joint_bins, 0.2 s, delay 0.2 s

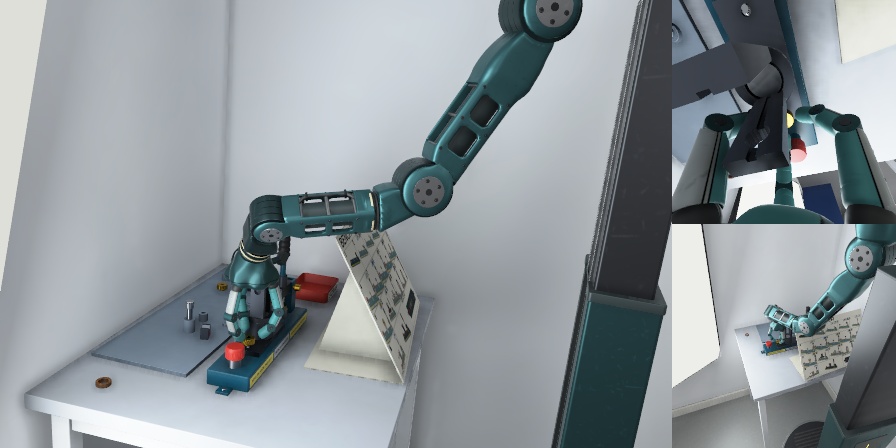R joints -29 22 60 -39 -72 -101, 500 154 75, 0 1 -100, -75 66 0, 33, tips 0 -25 153, 21 12 152, -21 12 152. Torso joints 841. Base. Camera 8 1095 563, 33 -91 -25, -93 -35 8

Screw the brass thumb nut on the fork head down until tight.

128 125 145 131 119 116 91 128 119 128 136 132 128 120 132 128 128 128 128 128
